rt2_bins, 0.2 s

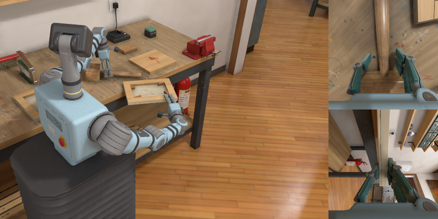R 605 108 10, 50 86 0, 0 0 100, 20. L 505 494 38, 14 -10 -99, -65 -76 -2, 62. Camera -447 -918 1005, 57 57 -59, 73 -68 5

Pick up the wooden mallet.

0 128 128 128 128 128 128 252 126 129 141 128 128 128 122
